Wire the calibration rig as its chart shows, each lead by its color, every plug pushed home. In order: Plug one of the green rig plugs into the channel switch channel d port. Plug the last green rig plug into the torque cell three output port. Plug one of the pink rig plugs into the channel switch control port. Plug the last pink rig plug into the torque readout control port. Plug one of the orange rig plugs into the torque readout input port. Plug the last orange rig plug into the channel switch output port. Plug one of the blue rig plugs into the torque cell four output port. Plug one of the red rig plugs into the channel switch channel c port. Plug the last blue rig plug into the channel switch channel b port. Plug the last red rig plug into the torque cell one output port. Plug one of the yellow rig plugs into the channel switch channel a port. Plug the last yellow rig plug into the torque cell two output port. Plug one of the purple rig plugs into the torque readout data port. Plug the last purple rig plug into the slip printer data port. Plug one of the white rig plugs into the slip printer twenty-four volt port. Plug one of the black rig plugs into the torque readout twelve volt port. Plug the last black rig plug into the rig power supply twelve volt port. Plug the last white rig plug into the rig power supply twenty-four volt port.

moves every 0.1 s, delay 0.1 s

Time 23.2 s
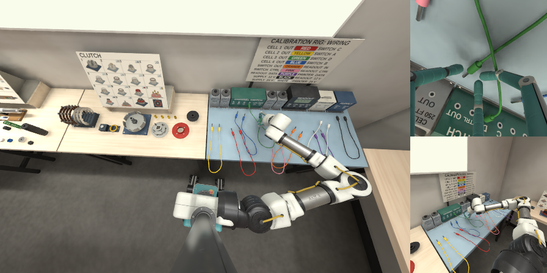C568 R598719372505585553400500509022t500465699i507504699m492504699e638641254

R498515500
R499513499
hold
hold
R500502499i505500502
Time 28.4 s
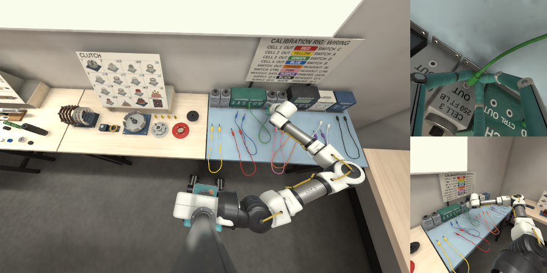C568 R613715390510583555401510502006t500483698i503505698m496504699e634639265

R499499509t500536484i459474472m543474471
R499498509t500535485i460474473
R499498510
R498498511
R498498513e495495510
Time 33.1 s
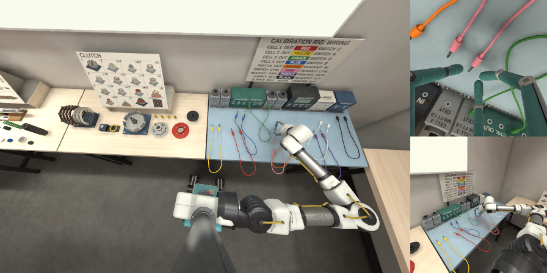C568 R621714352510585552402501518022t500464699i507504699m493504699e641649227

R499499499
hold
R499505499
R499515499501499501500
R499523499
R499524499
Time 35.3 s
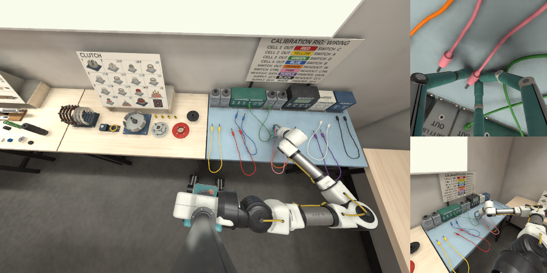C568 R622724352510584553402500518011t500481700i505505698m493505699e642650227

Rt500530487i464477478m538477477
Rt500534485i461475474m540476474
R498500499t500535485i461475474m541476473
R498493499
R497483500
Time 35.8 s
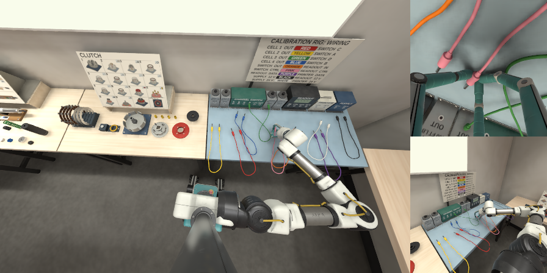C568 R622724352509584553402500518006t500483698i502504698m495503698e642650227

R493470504500498499500
R488460509500497498500t500527490i469479481m534480480
R478458517499496498500t500523491i473481484m530482483
R470460526499496498500e499481534
R462469533499495497500e497478545
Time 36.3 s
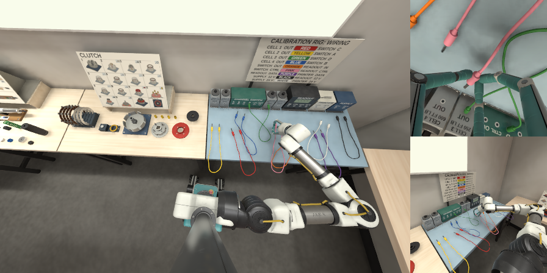C568 R618713356509585553401501515006t500482698i502504698m495503699e641648230

R457478538500495497500
R454488540500495497500
R454496541500495497500
R453501542500495497500e485483557
R455506541500495497500e482484557
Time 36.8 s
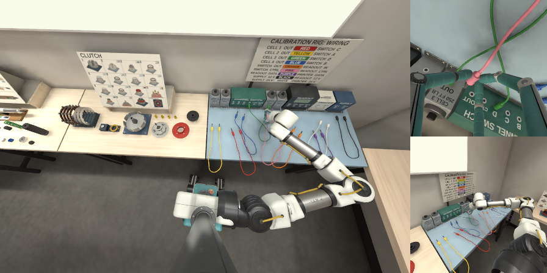C568 R601707371509585552400505508006t500482698i502504698m495503699e639641250

R459511539500495497500
R466517534500495498500
R477520525501495498500
R486520516501496498500
R493514508501497498500
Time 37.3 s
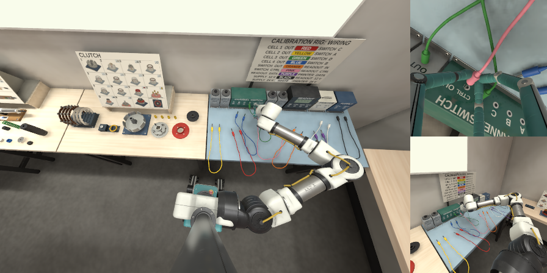C568 R588712384508585553400509501006t500482698i502504698m495503699e632635269

R497507503
Rt500524491
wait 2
R499498500
R498498502500502500500
R497498504500503500500
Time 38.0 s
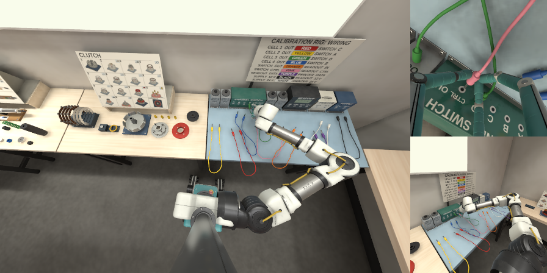C568 R587715386508584553401510499006t500482698i502504698m495503699e631637272

R497498506500503500500
R498498507
R500498507
R500498507
R499498506
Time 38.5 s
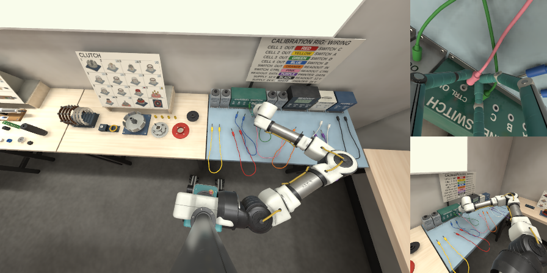C568 R586715388510584553401510502006t500482698i502504698m495503699e629637274

R498499506
R499499506
R499499507
R499498508t500526490i471480482m532481481
R499498509500500500500t500529488i466478479m536479478
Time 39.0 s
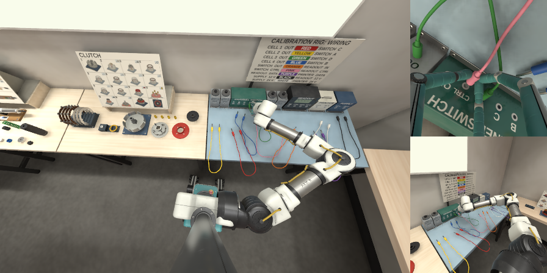C568 R587715391510584553401510502006t500482698i503504698m495503698e628637276

R499498510t500533486i463476475m539477474
R499499509t500534485i461475473m541476472
R499498509i461475474m541476473
R499498510
R499498511e495496507
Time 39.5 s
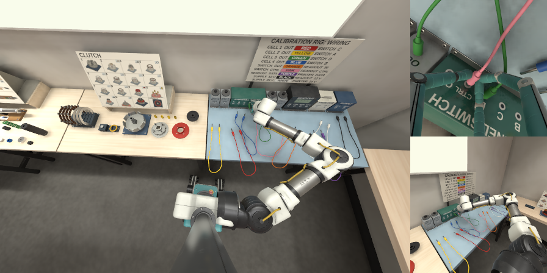C568 R587715394510585552401510503005t500483697i503504698m496503698e627636279

R499498513e495497507
R498498514
R498499511
R498498508
R498498507
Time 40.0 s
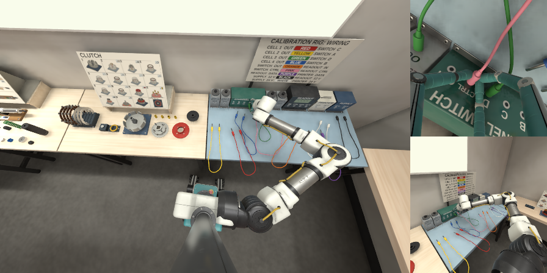C568 R587715397510585552401510503005t500483697i504504698m497504698e625636282

hold
hold
R498498500
R497498494
R497498493i460475473
hold
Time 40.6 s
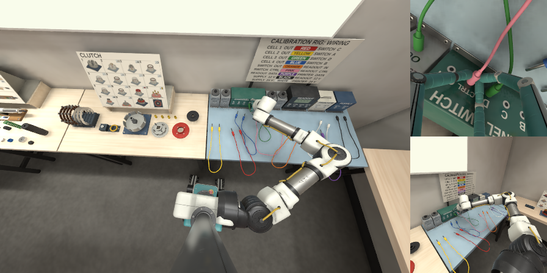C568 R587715396510584553401510503005t500483697i503504698m497503698e625636281

hold
hold
Rt500503498i492493497m509493496
Rt500487500i505500502m496501501
Rt500487500m497501501
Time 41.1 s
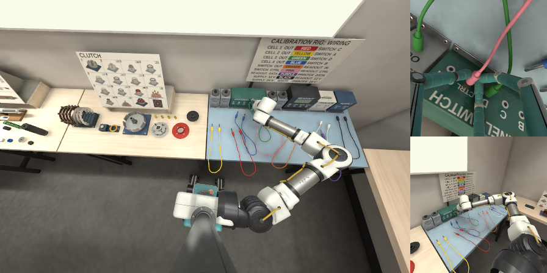C568 R587715395510584553401510502007t500480697i503503698m495503699e626636279

Rt500487500
Rt500492500
Rt500496501
Rt500499502
hold
hold
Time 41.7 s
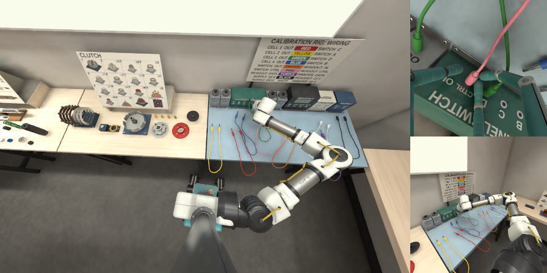C568 R587715395510584553401510502022t500465699i507504700m493504699e627636279

hold
R501490493
R505482487
R514476477500502500500
R524476468500504501500
R534480462500506502500
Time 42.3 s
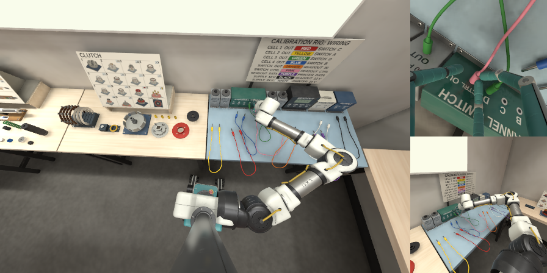C568 R589710391510584553401510503022t500465699i508504700m493504700e629635276

R541486457500506503500
R546491456500506503500e523510444
R548495455500506502500e520512442
R548498456500506502500e516514442
R549500457500506502500
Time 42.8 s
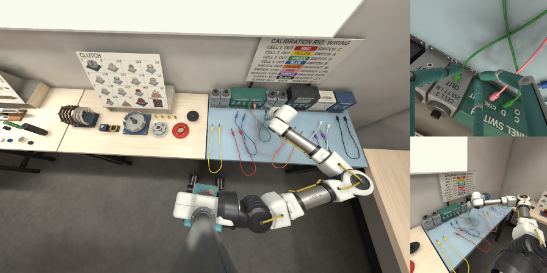C568 R607706374511584552401506512022t500465699i508504700m493504700e637638256

R549503457500506502500
R549506457500506502500
R545510460500506502500
R540514464500506502500
R530517473500506503500
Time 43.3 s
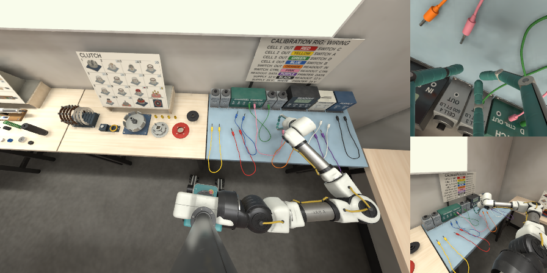C568 R626708358513585552402503520022t500465699i508504700m493504700e641645234

R520519482500506502500
R510513490
R504508495500503501500
hold
hold
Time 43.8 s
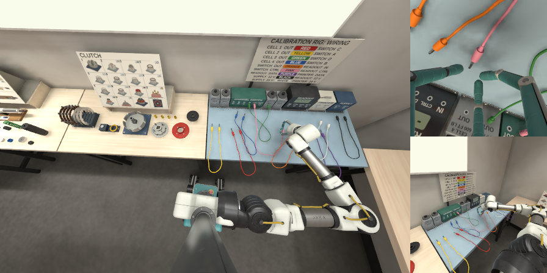C568 R633714352514585551403500526022t500465699i508504700m493504700e641649225

hold
R500502494500497499500
R501506488500495499500
R501512485500493499500
R501515487500493500500
R500518492500494500500
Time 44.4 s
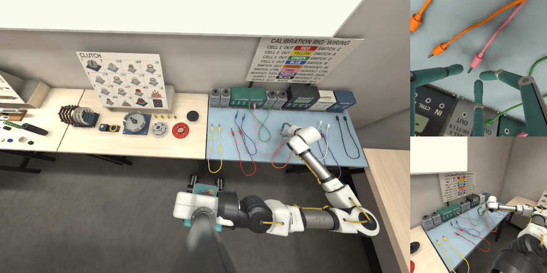C568 R634716350512585551402501522022t500465699i508504700m493504700e641650222

R499519496
R499516498
R499513498
hold
R499504499
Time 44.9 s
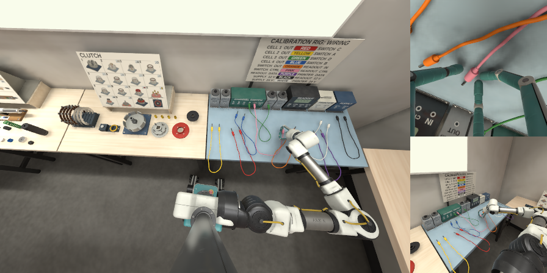C568 R634724348509585552401501517021t500465699i507504699m493504700e641652220

Ri505502501
Ri508503503
Ri512504504
Rt500499501i514505505
Rt500505501i503501502
Rt500511500
Rt500513500
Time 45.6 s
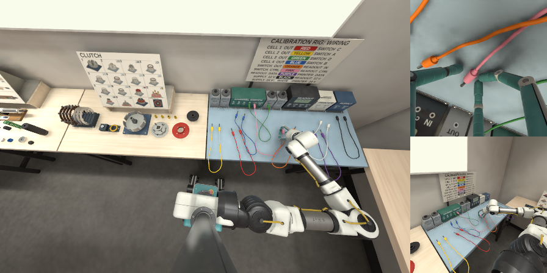C568 R634724349509585552401501517020t500465700i505503698m492504700e641652220

Rt500513500
Rt500513500
Rt500509500
Rt500512495i486490493m517490492
R498502499t500524489i470480482m532481482
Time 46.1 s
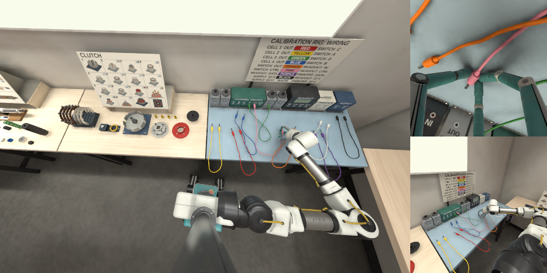C568 R634724349510585552401501517011t500480701i505505699m492505700e641652220

Rt500529487i464477477m537478478
Rt500531487i463477476m539478476
R499495499t500533486i462476475m541476474
R499486499t500534485i462476474m541476473
R502474503500500500500
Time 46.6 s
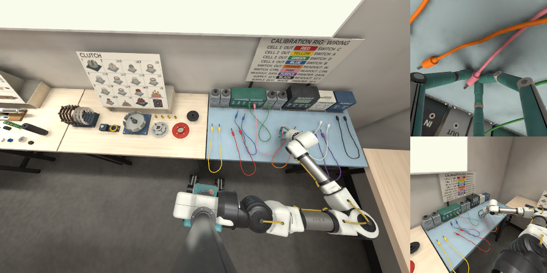C568 R634724348509585552401501517006t500482698i502504697m495503698e641652220

R506461507500498499500t500526490i469480481m533480480
R513456517500496498500t500522492i473482484m530482483
R522457528500495497500
R530465539500495496500
R537476547500495496500
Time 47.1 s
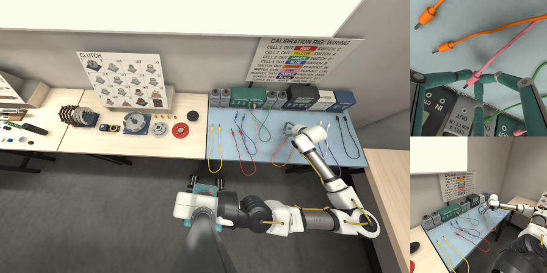C568 R638712353509585552401502514006t500482698i502504698m495503698e641650223

R540488551500495496500
R541498552500495497500
R538506550500495496500t500525491i471480483m532481482
R533513545500495496500t500528489i467478479m536479478e492483551
R525519536500495496500t500532487i463476476m540477475e491486544
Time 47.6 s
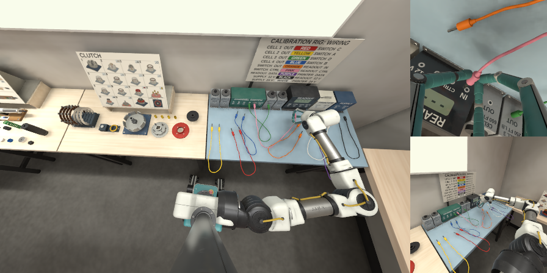C568 R653707372508585552400506506006t500482698i502504698m495503698e640644242

R517520526501495496500t500533486i462475474m541476473
R509517514501496496500
Rt500530488i465477477m538478476
R500504501t500522492i474482484m530482483
hold
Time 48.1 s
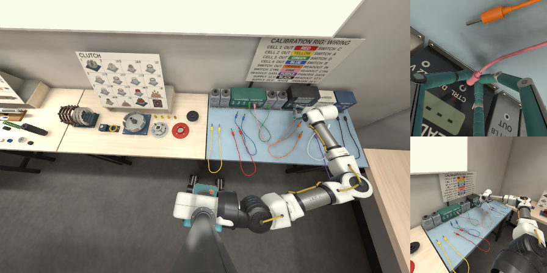C568 R660715382509584553401511500006t500483698i502504697m495503698e638640253

hold
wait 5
R498498499
R497498501500501500500
R497498503500502500500
R497498505
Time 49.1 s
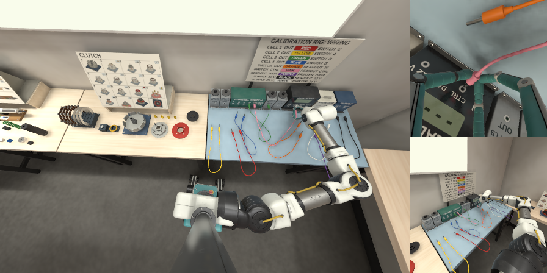C568 R660715383509584553401511500006t500482698i502504698m495503698e638641253

R499498506
R499498507
R499497507
R498498507
R499498506
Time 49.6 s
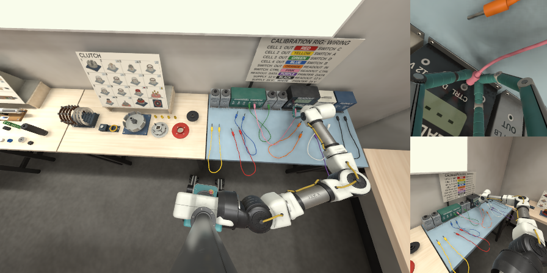C568 R660715386510584553401511501006t500482698i502504698m495503698e637640256

R499498506
R499498506
R498498507500500500500t500525491i471481483m532481482
R498498508t500528489i467478479m535479478
R498498509t500532487i463476476m539477475
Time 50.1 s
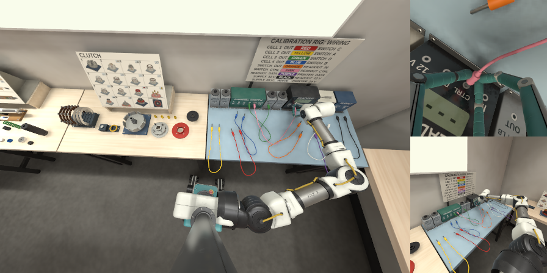C568 R661715388510584553401511502006t500482698i503504698m496503698e636640260

R499498509t500533486i461475474m541476473
R499497509
R498498510
R498497511i461475474
R498497513
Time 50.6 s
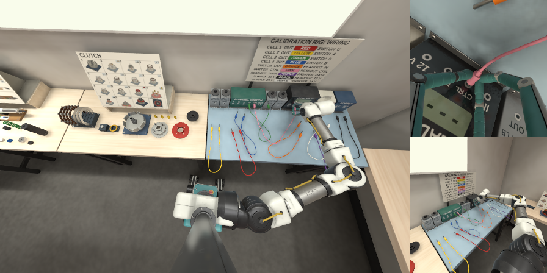C568 R661715391510585552401511502005t500483697i503504698m496504698e635640263

R497497514
R497498512
hold
hold
hold
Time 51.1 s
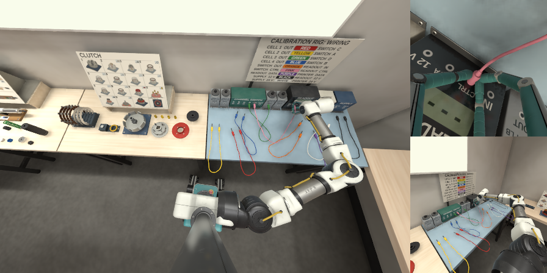C568 R661715394510585552401511502005t500483697i503504698m497504698e634640266

R497497500
R497497495
R497497494
hold
hold
hold
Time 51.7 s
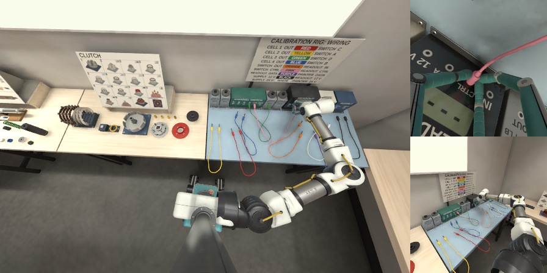C568 R661715392510584553401511502005t500483697i502504698m496503698e634640263

Rt500502498i493493497m509494496
Rt500487500i505500502m497501501
Rt500487500
R499498497t500486500
Rt500492501i502501501
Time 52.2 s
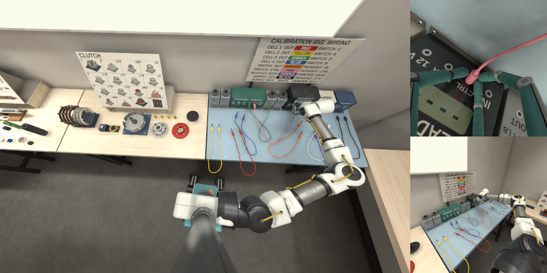C568 R660714392510584553401511501016t500472697i506504699m493503699e634640262

Rt500498501i501500500
Rt500503501
Rt500502501
hold
hold
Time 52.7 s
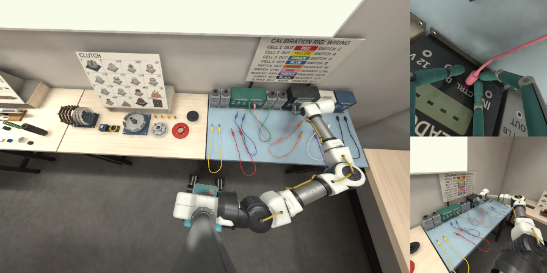C568 R661715391510584553401511501021t500466699i507504700m493504699e635640262

R498491495e500496498
R498484490500501500500
R498477482500507501500
R499475474501514502500
R502479466501520503500t500499500
R506486460501523504500
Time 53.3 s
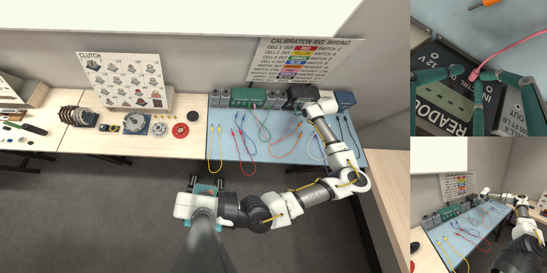C568 R661709386513584552401510510021t500466699i507504700m493504699e636638258

R509494456501524504500t500498500
R510502455501524504500
R509509459502524504500
R508515465502524504500
R505518476501524504500
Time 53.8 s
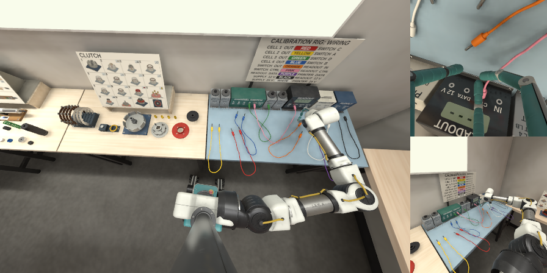C568 R666708370525584548409504542022t500464699i507504700m493504699e640642244

R503518486501523503500
R500512494501516502500
R499506498500509501500
Re500496505
hold
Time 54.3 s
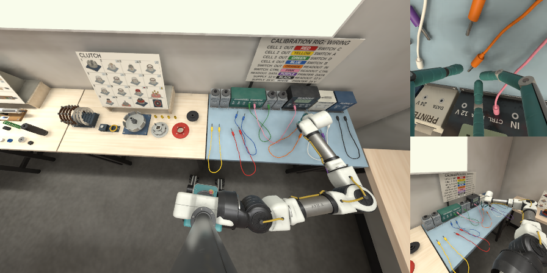C568 R667714365533585542422500562022t500464699i507504700m493504699e640644242

hold
hold
hold
hold
R498509498501498500500
R498519497501495500500
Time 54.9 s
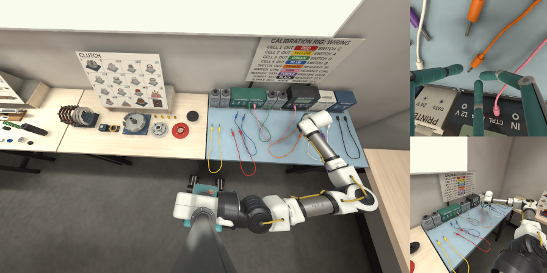C568 R667714364533585541422500562022t500464699i507504700m493504699e640643242

R498525496
R498523497
R498518498
R498513499
hold
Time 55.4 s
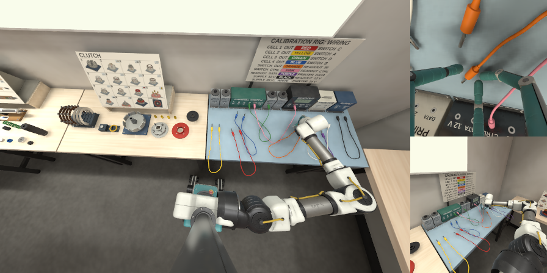C568 R667722364531585543419500559022t500464699i507504700m493504699e640645241

R499504499
Ri505502502
Ri508503503
Rt500500501i512504505
Ri514505505
Rt500505500i503501501
R499502499t500510500
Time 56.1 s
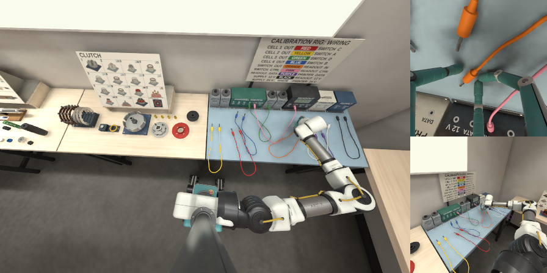C568 R667724364531584544419500559021t500464700i505503698m493504699e641645242

Rt500513500
Rt500512500
Rt500513499
Rt500508500
Rt500512496i487491494m516491493
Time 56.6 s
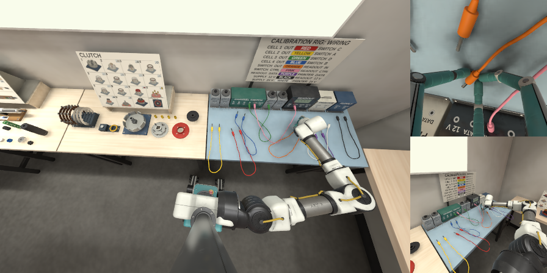C568 R668724364531584543419500559011t500479700i505504698m493504699e641645242

Rt500524490i471481483m532481482
Rt500534484i459474473m542476473
Ri461476475m540477474
R498496498i461476474m541476473
R498488499
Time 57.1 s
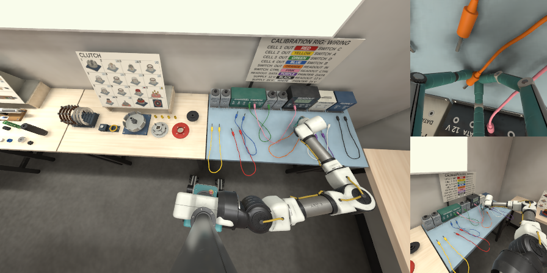C568 R667724364531585543419500559006t500483698i502504697m496503698e641645242

R497475500500496499500
R495461502499489498500t500525490i469479481m533480480
R489454507499483497500t500522493i473481485m529482484
R480454516499479497500
R472464526499478497500t500522492e498486515
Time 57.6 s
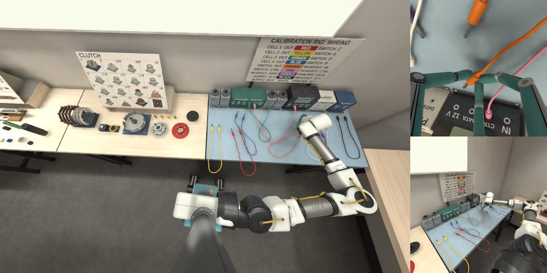C568 R666715365529584545414501552006t500483697i502505697m495503698e640644240

R464478535499477496500e495485526
R464495538498477496500
R468511536499477496500
R477520528499478496500
R487523518500478497500
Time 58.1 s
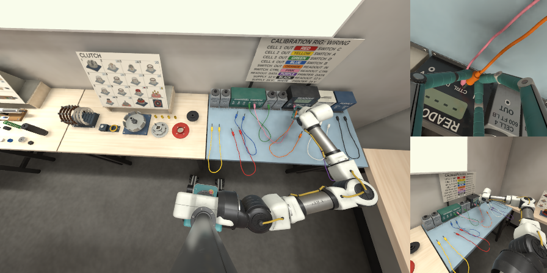C568 R653708378518584551403507523006t500482698i502504698m495503698e639640249

R494518509500481497500
R498511503
hold
hold
R498499499500499500500
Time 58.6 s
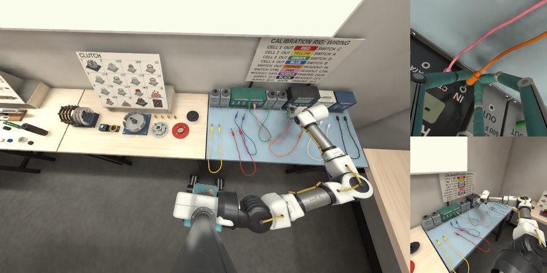C568 R650715383509584553401510500006t500482698i502504698m495503698e638641252

hold
hold
hold
R498498500
R498498502499500500500
R498497504497499500500
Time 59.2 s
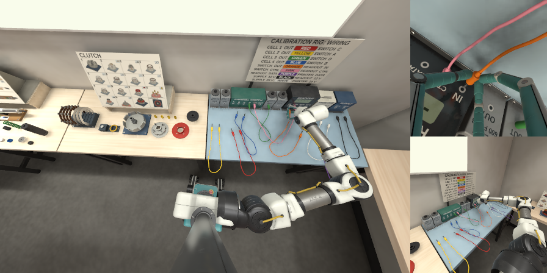C568 R650715383508584553401510499006t500482698i502504698m495503698e638641253

R498497505
R499497506
R499498506
R499498506
R499498506
